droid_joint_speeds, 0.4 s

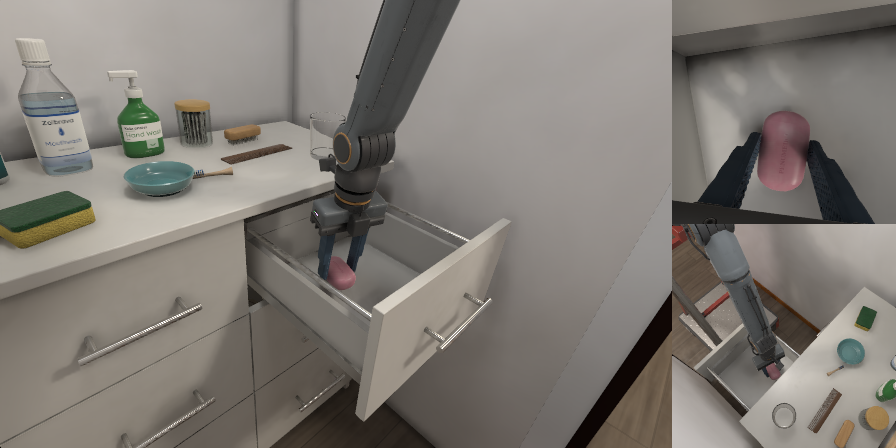R joints 14 66 92 -3 13 7, 647 -155 56, 16 -5 -99, -30 -95 0, 54. Torso joints 709. Camera 248 284 492, 60 -63 -49, -70 -71 7

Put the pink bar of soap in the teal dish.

[0.00, -0.51, 0.41, 0.05, 0.12, -0.08, 0.66, 0.000]
